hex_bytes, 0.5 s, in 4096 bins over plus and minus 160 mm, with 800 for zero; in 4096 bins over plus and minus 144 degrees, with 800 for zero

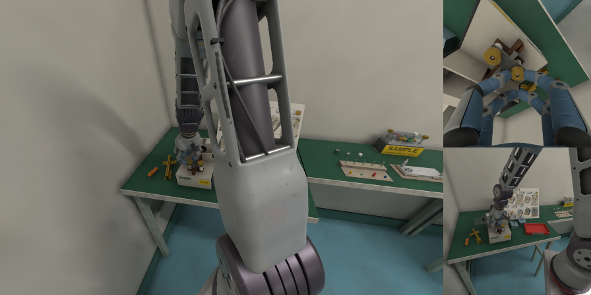R -144 461 549, -16 96 25, -83 0 -56, 18, tips 19 -16 146, 18 18 147, -18 6 143, -18 -7 143. Base. Head -50 37. Camera 1388, 0 60 80, 100 0 0

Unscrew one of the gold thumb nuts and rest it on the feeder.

8218677FB7807FF65CF8C7F57F17FF80D81E80E8008148088007F980D800800800800800
